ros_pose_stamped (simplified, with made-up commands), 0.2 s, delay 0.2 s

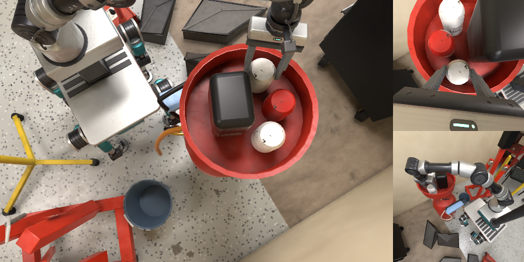R 466 454 1206, 21 -17 -96, -63 -77 0, 74. Camera 624 166 1963, -14 7 -99, 51 86 -1
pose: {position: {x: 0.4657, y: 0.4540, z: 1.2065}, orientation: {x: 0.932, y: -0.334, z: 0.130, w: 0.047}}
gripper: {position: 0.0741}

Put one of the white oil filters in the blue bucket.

pose: {position: {x: 0.4551, y: 0.4573, z: 1.2871}, orientation: {x: 0.935, y: -0.320, z: 0.152, w: 0.025}}
gripper: {position: 0.0515}
